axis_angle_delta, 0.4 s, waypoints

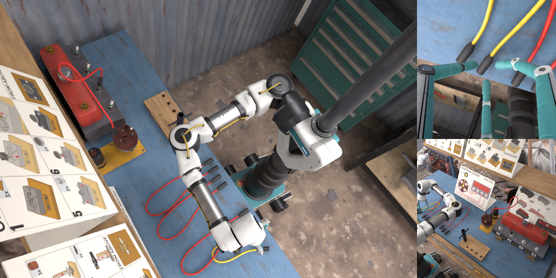R 304 218 41, -34 18 -92, -24 -97 -9, 34, tips 0 -24 200, 20 12 200, -20 12 200. Camera 664 140 1218, -29 -28 -91, -87 47 13

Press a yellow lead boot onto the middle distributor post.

position: 0.0 0.0 -3.1; rotation: 0.96 0.23 -0.16 1.0; gripper: 3.4; thumb: 0.0 0.0 0.0; index: 0.0 0.0 0.0; middle: 0.0 0.0 0.0
